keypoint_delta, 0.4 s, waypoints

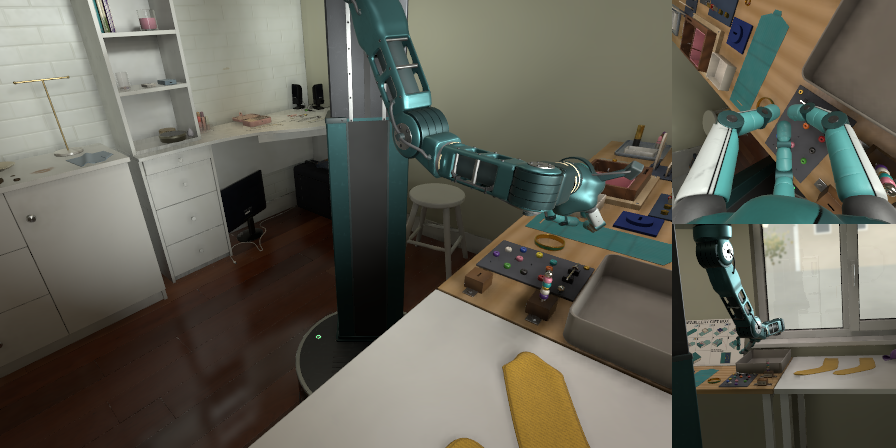R 457 356 677, 56 74 38, -53 67 -52, 12, tips 0 -15 152, 12 7 152, -12 7 152. Base. Camera 501, -2 45 89, 100 5 0

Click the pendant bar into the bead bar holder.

R499546499503496503499502498t500500500i499500500m500501500 B500500500
